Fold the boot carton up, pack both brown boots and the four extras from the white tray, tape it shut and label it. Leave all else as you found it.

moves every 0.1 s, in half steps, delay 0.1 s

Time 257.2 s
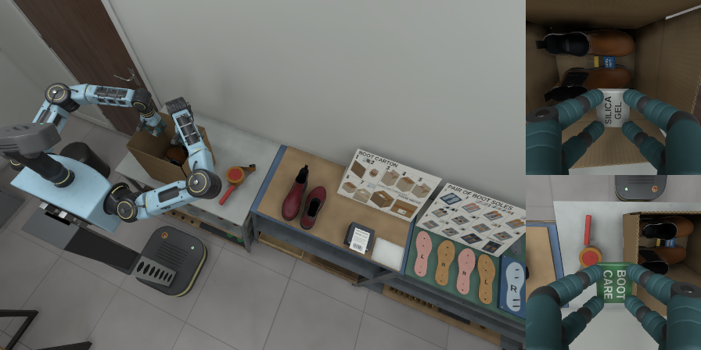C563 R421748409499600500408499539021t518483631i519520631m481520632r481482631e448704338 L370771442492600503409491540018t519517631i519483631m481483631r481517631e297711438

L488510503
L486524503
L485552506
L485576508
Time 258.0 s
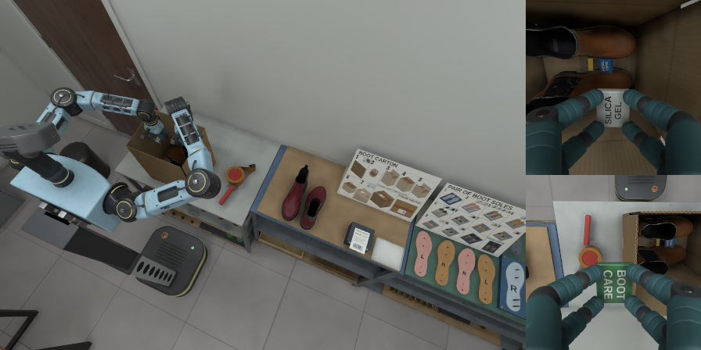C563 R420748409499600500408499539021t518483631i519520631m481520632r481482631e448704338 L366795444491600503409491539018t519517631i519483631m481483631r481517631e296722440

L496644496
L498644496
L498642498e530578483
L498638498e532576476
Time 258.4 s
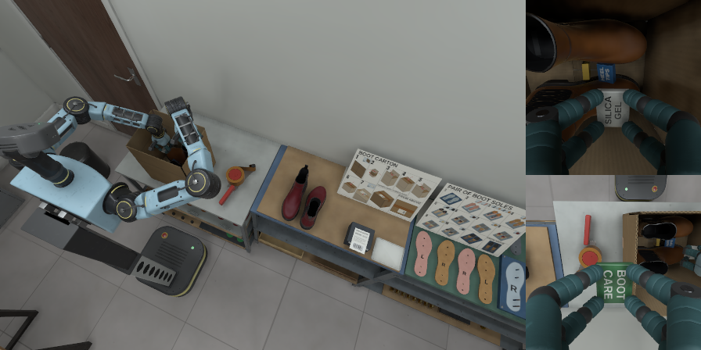C563 R420748409499600500408499539021t518483631i519520631m481520632r481482631e448704338 L366820444491600503409490539018t519517631i519483631m481483631r481517631e300735438

L498624498e529570473
L498608498e525566471
L496582498e520552476
L496560498
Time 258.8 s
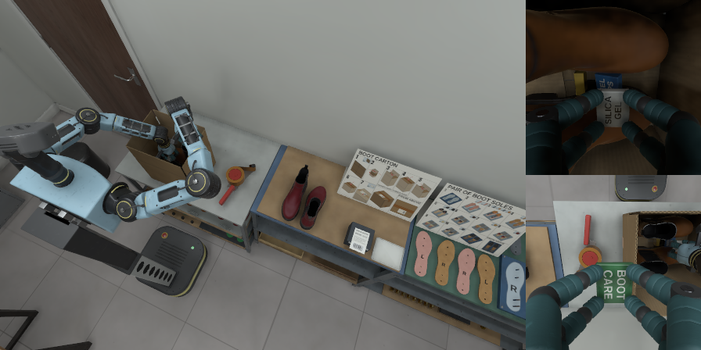C563 R420748409499600500408499539021t518483631i519520631m481520632r481482631e448704338 L366840444491600504409490539018t519517631i519483631m481483631r481517631e305747434

L498536498
L498520498
L498510498500500500500t500497499i500506498m500505498r500495498
Lt500504500i500498500m500498500r500503500
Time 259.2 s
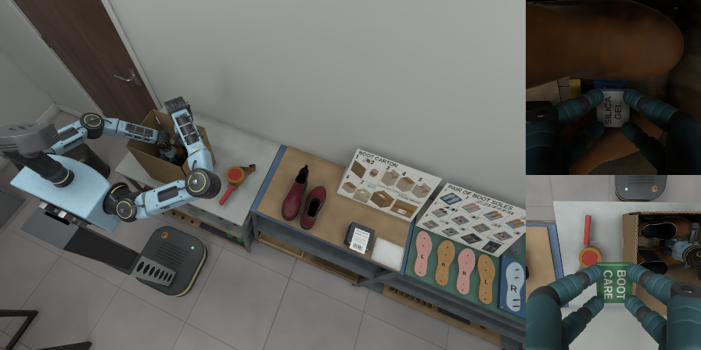C563 R420748409499600500408499539021t518483631i519520631m481520632r481482631e448704338 L366845444491600504409491540018t519517631i519483631m481483631r481517631e306750432

Lt500508500i500492500m500492500r500508500
Lt500509501i500491501m500491501r500509501
Li500493500
Lt500502500m500497500r500503500
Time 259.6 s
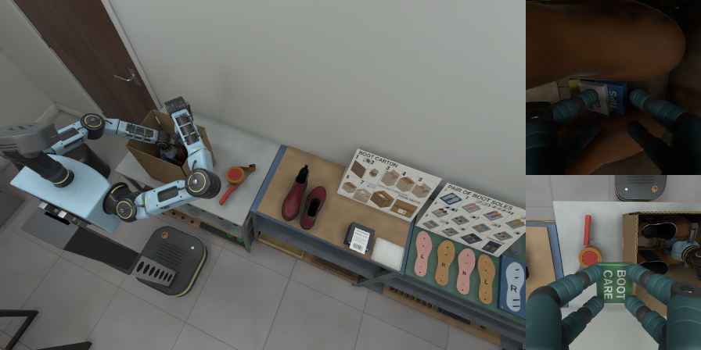C563 R420748409499600500408499539021t518483631i519520631m481520632r481482631e448704338 L366845444491600504409490540034t519525631i519476631m481476631r481524631e306750432

Lr500501500
L496496498
L496492498
L496482498
L498460500
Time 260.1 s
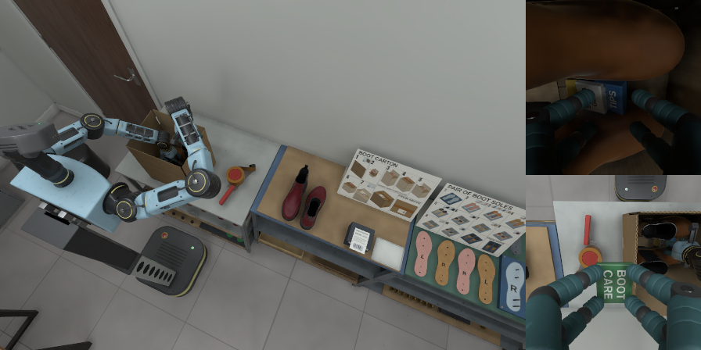C563 R420748409499600500408499539021t518483631i519520631m481520632r481482631e448704338 L366844444491600504409490540035t519525631i519474631m481475631r481525631e306749432

L498434500
L496402500e477440527
L496376498e475424529
L496354498e475416527
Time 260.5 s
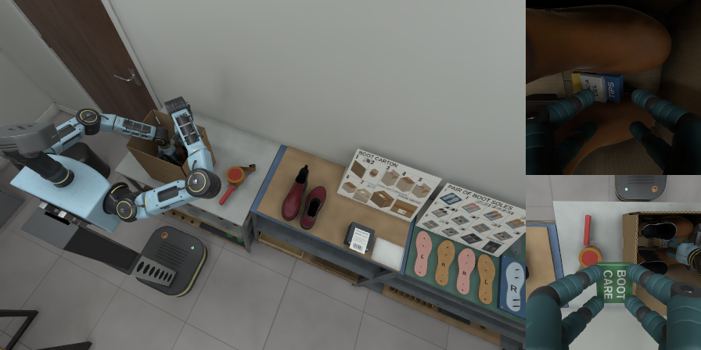C563 R420748409499600500408499539021t518483631i519520631m481520632r481482631e448704338 L366832444492600504409491539035t519525631i519474631m481475631r481525631e302740437

L496340498e470412521
Re498496504 L496334498e473414515
L496332498e477420509
L494338501500496500500e478422502
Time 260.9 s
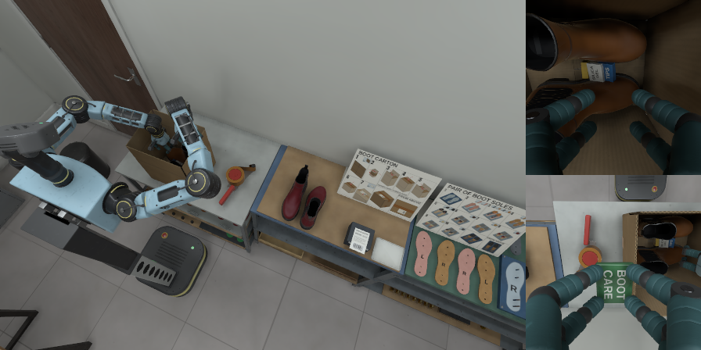C563 R420748409499600500408499539021t518483631i519520631m481520632r481482631e448704338 L366805444492600504409491540035t519525631i519474631m481475631r481525631e297725440

L492344503500490500500t500506500i500494500m500494500r500506500
L485362510504476498500t500516500i500485500m500484500r500516500
R494500499 L476382519506460495500
R485504506 L465408528509438493500
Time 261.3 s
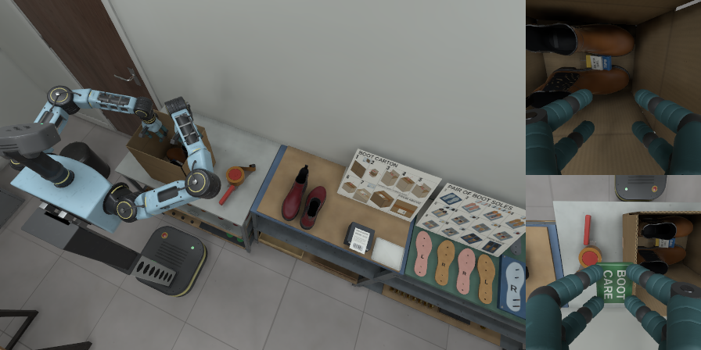C563 R420748409499600500408499539021t518483631i519520631m481520632r481482631e447704338 L365780445493600505405492532053t519535631i519466631m481466631r481534631e292714440

R469510515 L458428537513422491500i500495500e456456499
R447522532 L452442541515412488500
R423534547 L448450544515410486500
R400546559 L448454544514408484500
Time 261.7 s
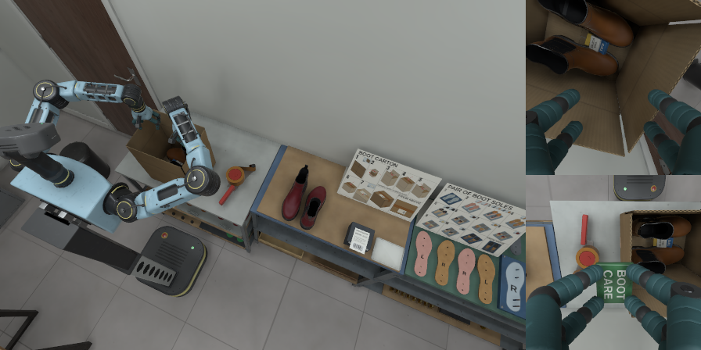C563 R416750412500600500408499539021t518483631i519520631m481520632r481482631e446703342 L359768451495599509400496493065t519541631i519460631m481459631r481541631e285708440

R385552569e451486606 L449456546514406482500
R375556576 L448458544512406483500
R371558576502500500500 L448460544512406481500e451480493
R369558577 L448462544512408479500e453480491
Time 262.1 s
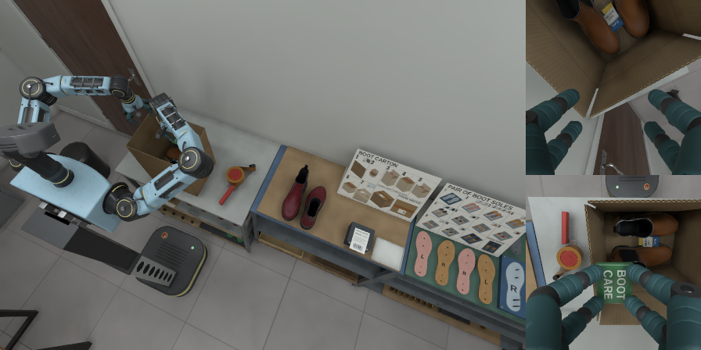C563 R396760425500600499408500539021t518483631i519520631m481520632r481482631e436701364 L350760460499599516424509436066t519541631i519459631m481459631r481541631e274704439

R377556572 L454466541512414479500
R413540550 L467476528508438483500
R454520525
R487504505
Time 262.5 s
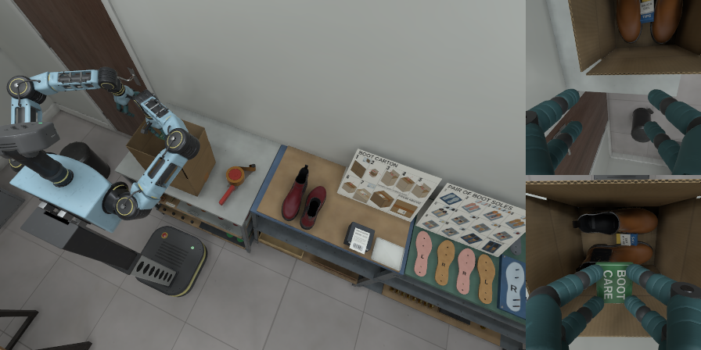C563 R377768437501600499408501539021t518483631i519520631m481520632r481482631e425703378 L343755467501598522462521410066t519541631i519459631m481459631r481541631e267702438

hold
hold
L502498496
hold
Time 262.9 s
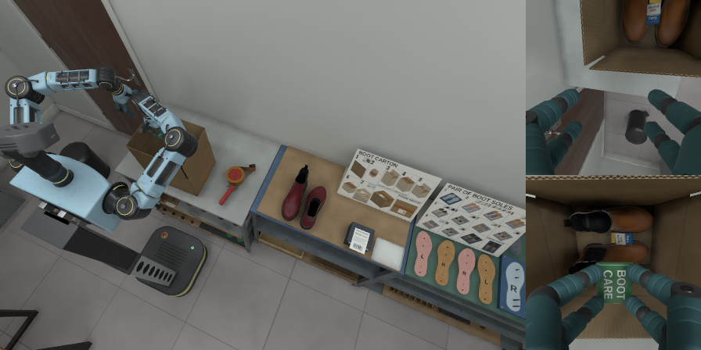C563 R377769437500600500408500539021t518483631i519520631m481520632r481482631e425703378 L343754467501597522464521409066t519541631i519459631m481459631r481541631e267702438

R500498498
R502498498 L500500496
hold
hold
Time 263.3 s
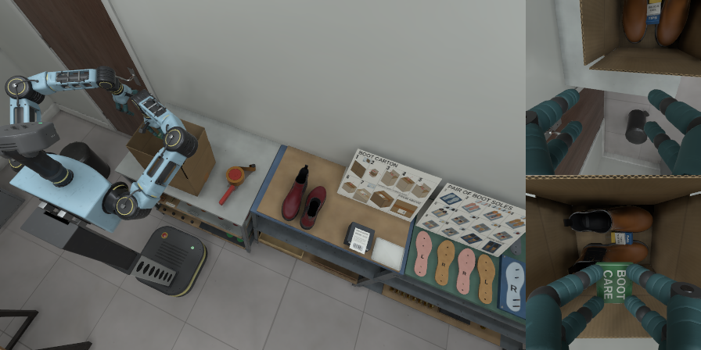C563 R377769437500600500408500539021t518483631i519520631m481520632r481482631e425703378 L343755467501598522464521409066t519541631i519459631m481459631r481541631e267701438

L502498496
hold
hold
R470528517 L485488512503470492500
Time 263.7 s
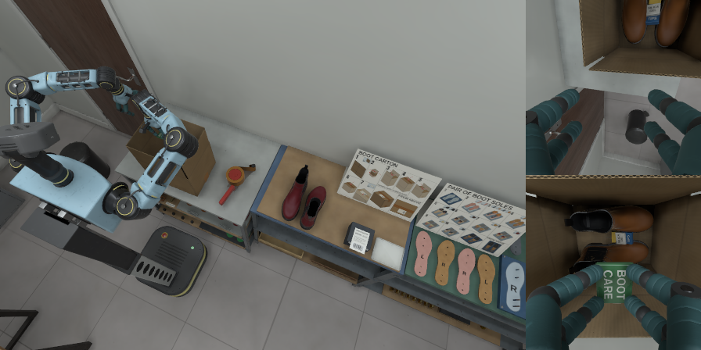C563 R377769437500600500408500539021t518483631i519520631m481520632r481482631e425703378 L343754467501598522464521409066t519541631i519459631m481459631r481541631e267701438

R443560532498502500500e445528552 L473476527506438483500
R434594537e436546561 L458470539507416475500
R445616532e445556552 L450470544509410471500
R468636518502500500500e466568538 L450472544509410469500
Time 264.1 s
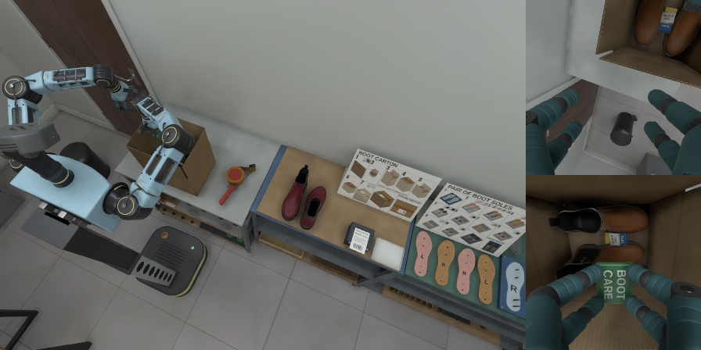C563 R369779442500600499408501540021t518483631i519520631m481520632r481482631e416710386 L339751472503597526499526403066t519541631i519459631m481459631r481541631e262701437

R487648505e473574531 L454472541508410467500
R498656496e480580522 L456474539506410465500
R503658494e480586518 L456476541506412465500
R503658494e472592517 L454478541504412463500
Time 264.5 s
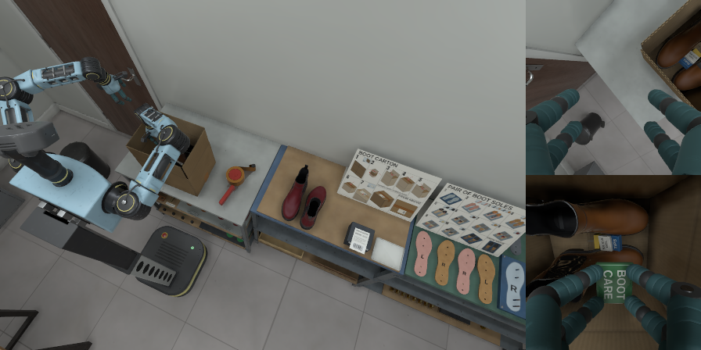C563 R366805444500600499408501540021t518483631i519520631m481520632r481482631e412723391 L330746480507594532554524419066t519541631i519459631m481459631r481541631e254701435

R500656496e467594512 L454480541504414463500
R500644496e463590508 L456484539504420465500
R500626496 L461486532503430470500
R501598494 L472488523503448475500
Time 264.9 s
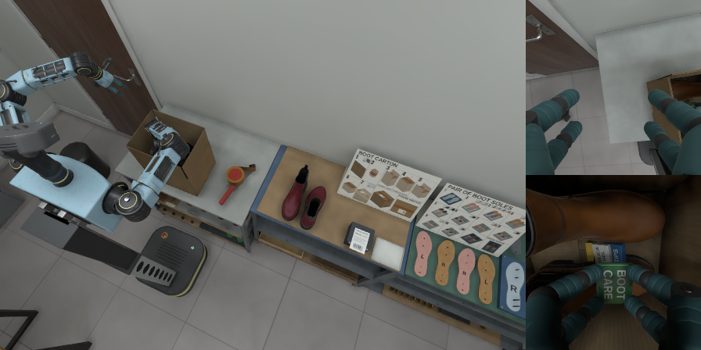C563 R366828444500600499408501540021t518483631i519520631m481520632r481482631e408734392 L323744487509592537587511451066t519541631i519459631m481459631r481541631e250702433

R503572494 L483490514502464484500
R504544496 L492494505501480492500
R502524496i500487496r500511496
R502510496t500504498i500491497m500492497r500507498
